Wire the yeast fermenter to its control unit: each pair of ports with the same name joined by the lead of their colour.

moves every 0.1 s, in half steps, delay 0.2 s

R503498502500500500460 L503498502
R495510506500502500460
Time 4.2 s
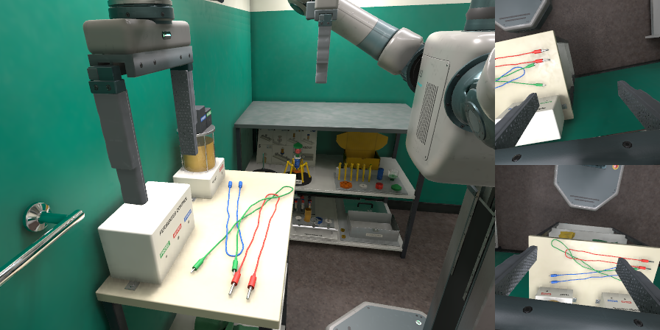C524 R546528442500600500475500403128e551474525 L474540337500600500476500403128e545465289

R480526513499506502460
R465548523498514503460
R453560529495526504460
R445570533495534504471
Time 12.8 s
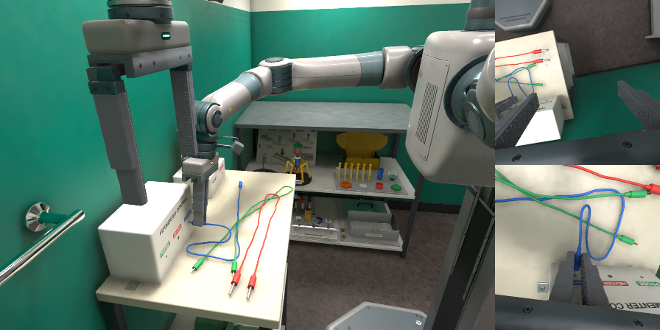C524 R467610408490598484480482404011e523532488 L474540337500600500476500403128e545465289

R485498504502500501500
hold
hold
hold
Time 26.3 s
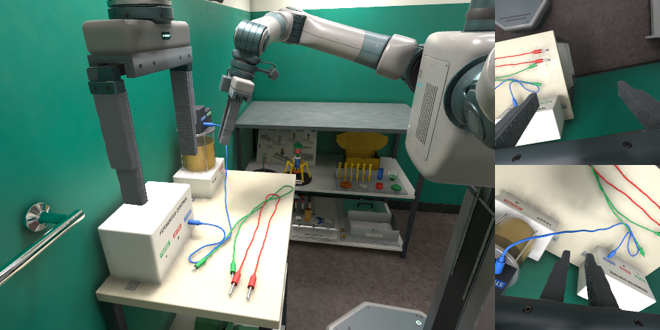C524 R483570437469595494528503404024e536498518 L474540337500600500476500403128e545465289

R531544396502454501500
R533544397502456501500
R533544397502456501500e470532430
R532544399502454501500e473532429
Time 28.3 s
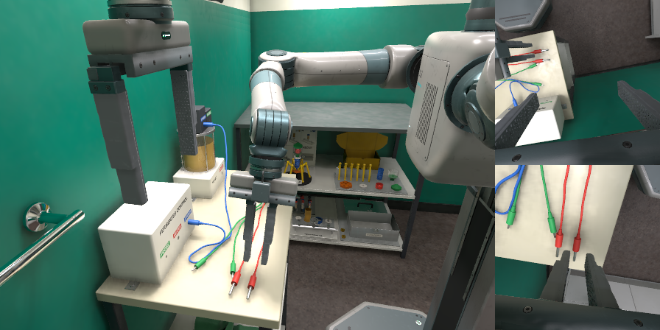C524 R502606369487595471597507478024e522526471 L474540337500600500476500403128e545465289

hold
R500496503
hold
hold
R502498501
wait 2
R500524500
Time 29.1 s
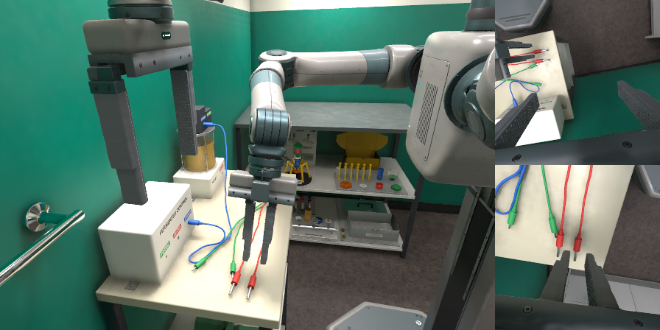C524 R502606369487595471597507478024e522525471 L474540337500600500476500403128e545465289

R496548499500502500500
R496562499
R494558501
R499546502
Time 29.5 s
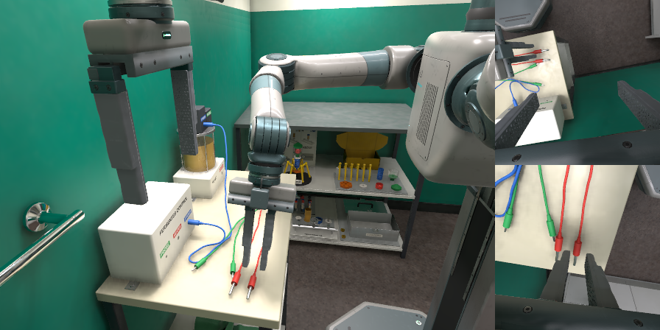C524 R501613369487595471597507477024e522530470 L474540337500600500476500403128e545465289

R500534503
R500518503
hold
hold
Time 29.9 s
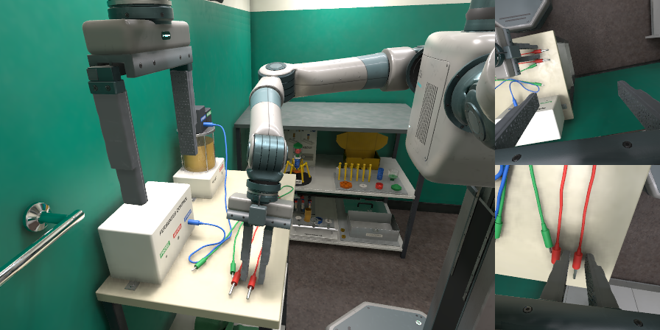C524 R500620369487595471597507477024e522534469 L474540337500600500476500403128e545465289

R502500501500500500475
hold
hold
hold
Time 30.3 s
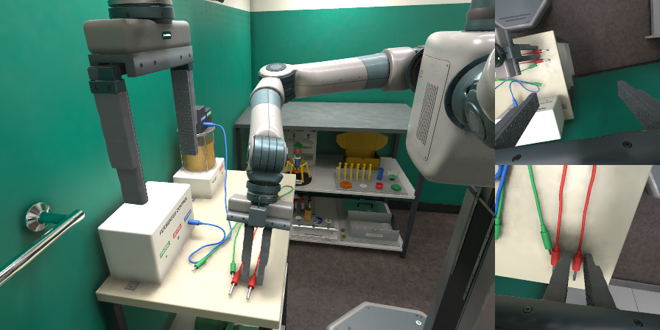C524 R500620369487595471597506477012e522535469 L474540337500600500476500403128e545465289

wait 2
R506478509500504500500
R509458522500508500500
R513446550500520497500
R515452576498530496500
R517466600498538493500
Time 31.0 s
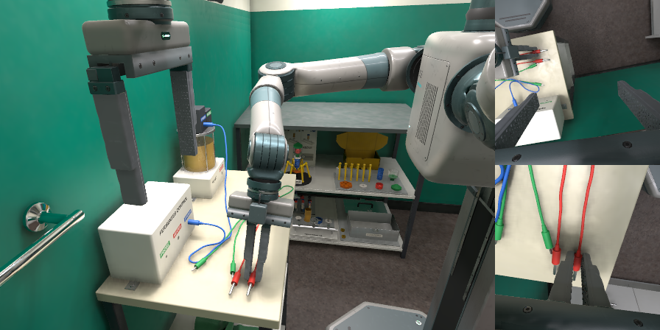C524 R501616371486595472596507474012e522530473 L474540336500600500476500403128e545465289

R515478616498544493500
R514488624498546493500
R513494625498546493500
R510498626496546492500
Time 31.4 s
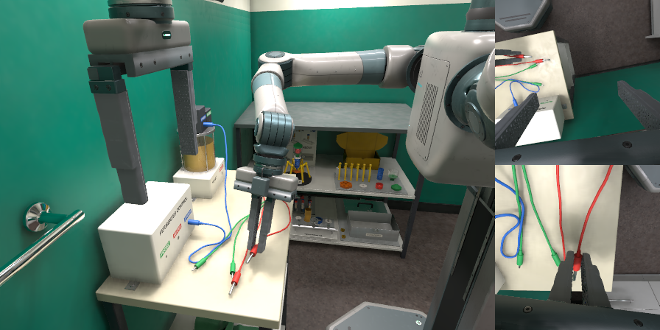C524 R503610388482595474587503452012e523526491 L474540337500600500476500403128e545465289

R507498626496546492500
R506498628495546494500
R505498626495546496500
R502498627495546496500
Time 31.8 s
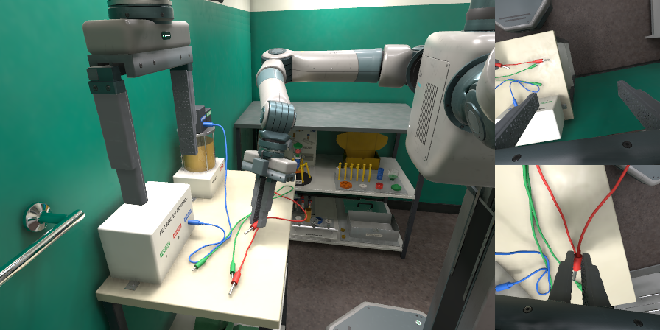C524 R504610410479595476570498429012e529527511 L474540337500600500476500403128e545465289

R500498626495546496500e551498601
R497498626494546495500
R496498625494546495500
R495498626495546496500
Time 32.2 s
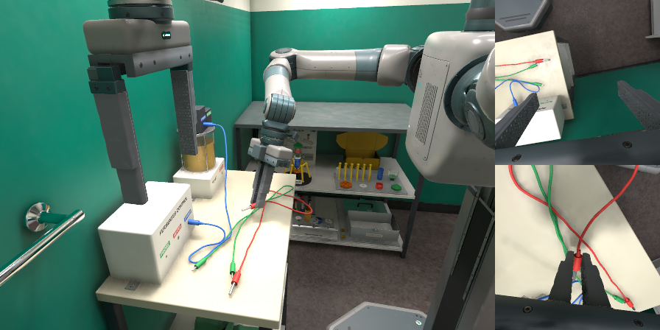C524 R504610433475595479547493412012e538527530 L474540337500600500476500403128e545465289

R492498627494546498500
R489498627493548500500
R486500625493546500500
R482502620493544500500
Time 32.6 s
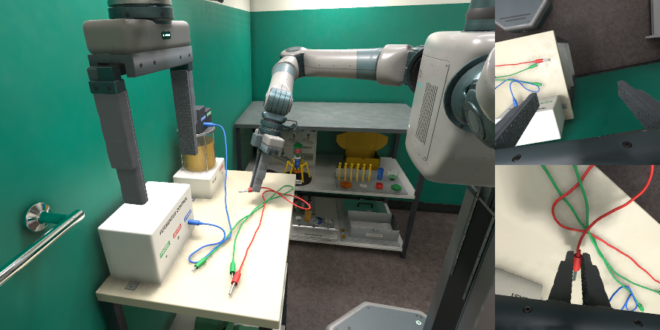C524 R503610455472594483521489403012e551528547 L474540337500600500476500403128e545465289

R477504610496542499500e557502551
R470508593496536499500e544502538
R466510575497532500500
R463514555497522500500
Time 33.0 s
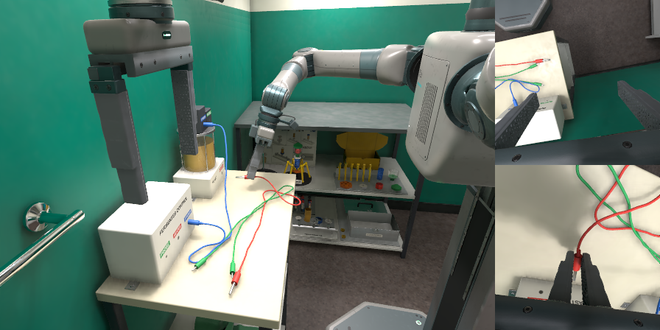C524 R499610475468594487494484401012e562529557 L474540337500600500476500403128e545465289

R465512536499514502500
R476510519
hold
R499500502
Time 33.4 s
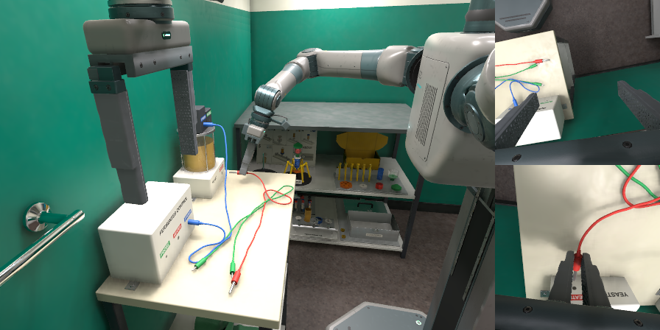C524 R492613485467594490481483403012e564531558 L474540337500600500476500403128e545465289

hold
hold
hold
R493496492
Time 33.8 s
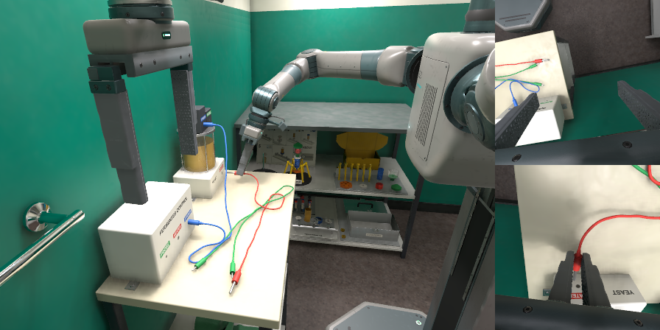C524 R491613485466594490481483403012e563531558 L474540337500600500476500403128e545465289

R486494485
R484494485
R485496494
R487496500
R486498505499502502500
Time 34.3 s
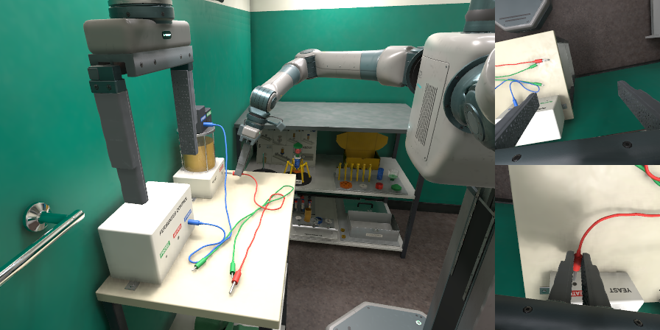C524 R489613483467594490481483403012e561531556 L474540337500600500476500403128e545465289

R484498505
R478498506
R476498505
R475498506
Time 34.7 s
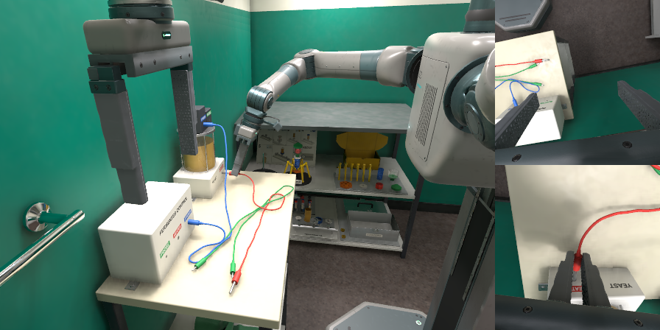C524 R485613484466594490480482404012e560531556 L474540337500600500476500403128e545465289

R475498506
R472498507
R470498507
R463498509
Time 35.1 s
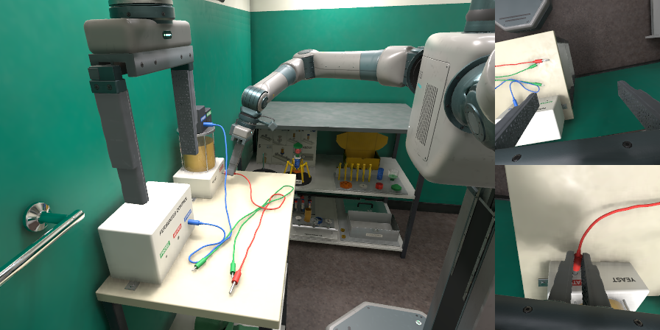C524 R483613484467594490480482404012e558531554 L474540337500600500476500403128e545465289

hold
hold
R484498505
hold
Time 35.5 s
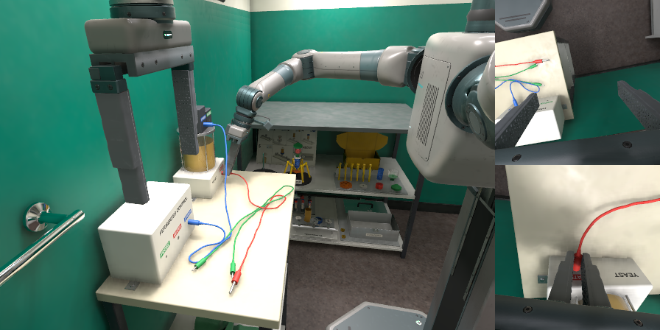C524 R480613485468594489480482404012e557531553 L475540337500600500476500403128e545465289

hold
hold
hold
hold
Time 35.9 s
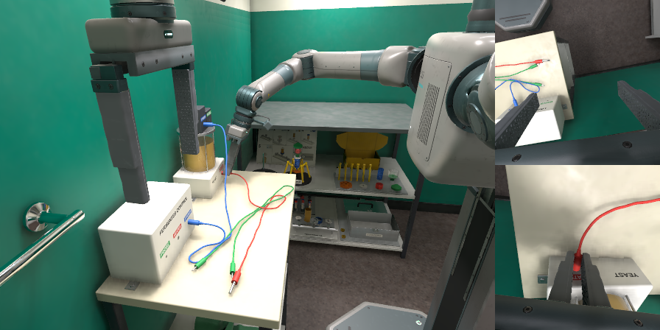C524 R480613485468594489480482404012e557531553 L475540337500600500476500403128e545465290

R493498502
R502500501
R504500501
hold
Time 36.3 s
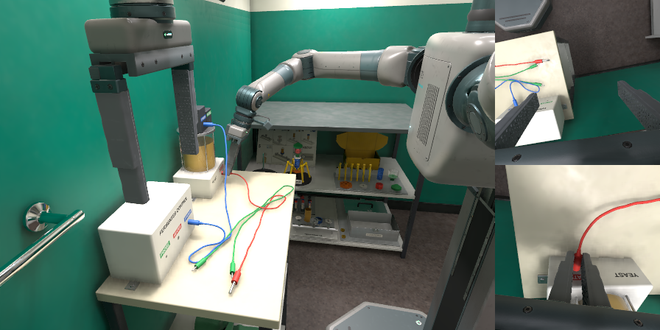C524 R480613485468594489480482404012e557531553 L474540337500600500476500403128e545465290

hold
hold
R503498500502500501512 L533502490499496502460
R504496501e498494499 L562506477500490503460
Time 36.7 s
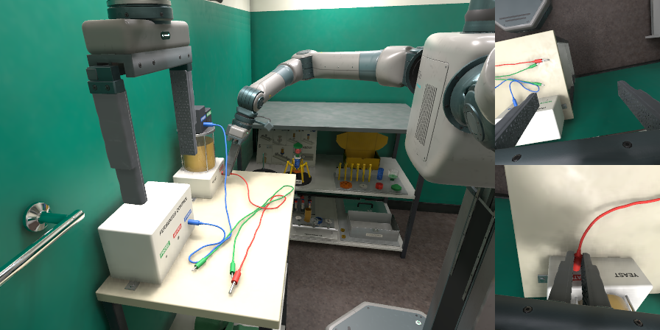C524 R480613485467594490480482404012e558531554 L474540337500600500476500403128e545465289

R515478504e503484502 L592512464500484503460
R531456509501500498500e513470512 L607514455502480504460
R550438517504500495500 L616518452502478504460
R564434528506498492540 L619522452500476503477
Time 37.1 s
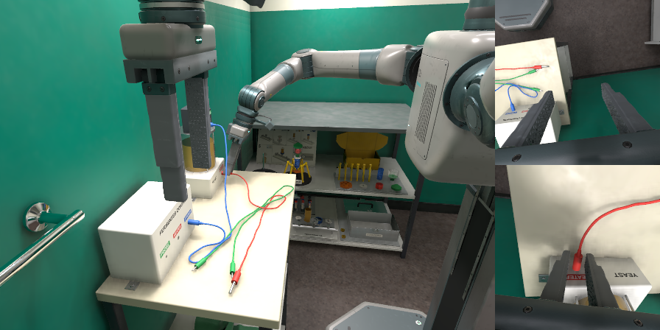C524 R482610485467594490480483403024e559528555 L487542331498600500484500401048e556468278

R569434537506498492540 L611520456499476504500e577582425
R572444544507498490540 L602522462499476502500e561598429
R566454542506500492540 L588520466499480502500
R552464534506500492535 L568518473499484502500
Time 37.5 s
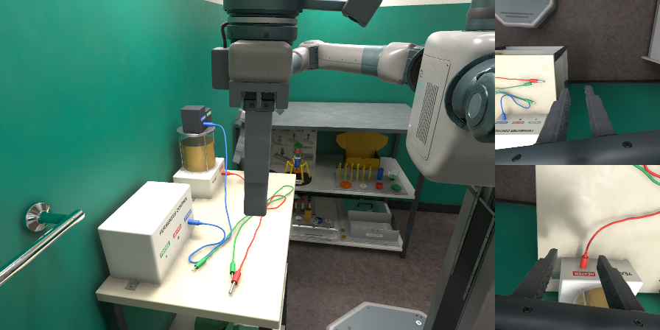C524 R493599491471595494481487403093e566521560 L506546323494600501498501400025e571483263

R538474526 L548514479497488500500
R530480523504500495500 L539512485498490499500
R530482520 L536510485498492499500e506560482
R530482520502500497500 L537510488500492500500e500572483
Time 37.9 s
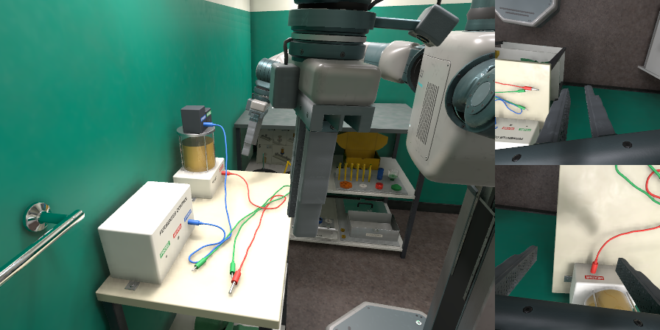C524 R502593497474597496480491402128e572518564 L517550319493600500507500400025e576497257

R528480519502500497500 L538510486499492502500e506562485
R534476521504500495500 L541518486499492502500e533520490
R544470528505500494500 L549534482499488502500e570476493
R553464535505500494500 L560546480499484502500e598452496
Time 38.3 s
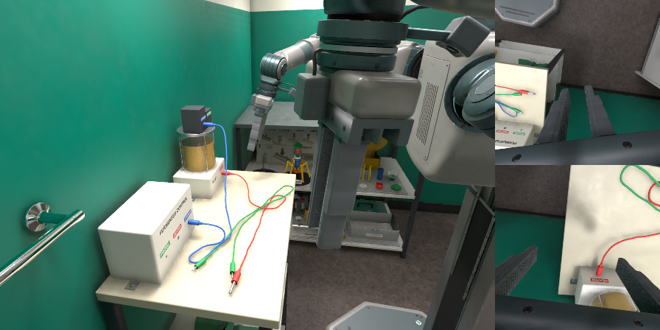C524 R506590499476597498480493402128e576516566 L522552317492600500512501401025e579507254

R560460540506500492500 L550562490498480503500
R565458544506500492500 L518580516499476504500
R559460542506500492500 L483586540499476504500
R546468532 L459574554499478504500
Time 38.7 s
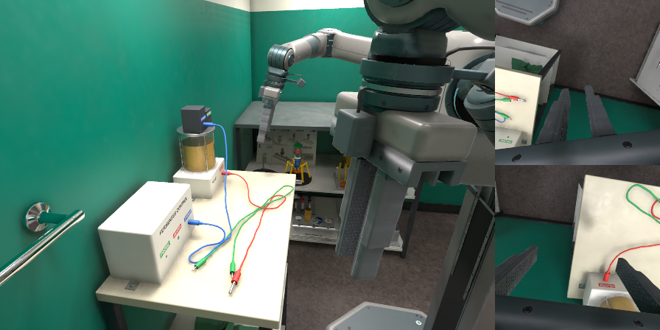C524 R516584506480598501480497402128e584512570 L530562315490599497523500403025e592501254

R535474524504500495500 L450554560499480504500
R528480516 L449540561499482504500
R520486510 L450534563499482504500e349668544
L450530563499480504500e360644559
